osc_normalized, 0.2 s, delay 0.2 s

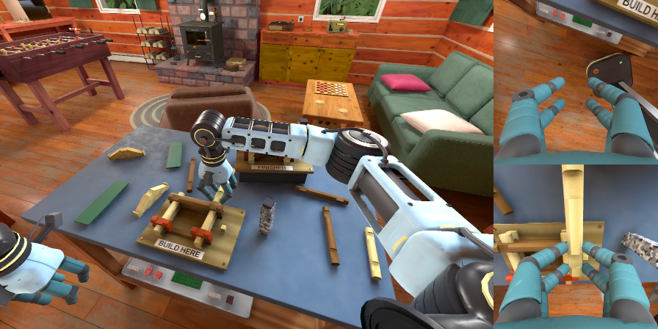R 506 -104 117, 0 -1 -100, -64 -77 1, 16, tips 19 -17 130, 19 15 131, -19 16 130, -19 -16 131. L 381 244 140, 0 0 -100, -37 -93 0, 31, tips 18 24 131, 19 -23 131, -19 -24 131, -19 24 131. Base. Head -23 42. Camera 131 -32 571, 68 -29 -67, -39 -92 0

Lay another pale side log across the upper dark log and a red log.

[0.033, 0.303, -0.013, -0.002, -0.001, 0.010, 0.98, 0.000, 0.000, 0.000, 0.000, 0.000, 0.000, 0.000, 0.000, 0.000, 0.000, 0.000, 0.000, 0.000, 0.000, 0.000, 0.000, 0.000, 0.000, 0.44, 0.000, 0.000, 0.000, 0.000, 0.000, 0.000, 0.000, 0.000, 0.000, 0.000, 0.000, 0.000, 0.000, 0.000, 0.000, 0.000, 0.000]
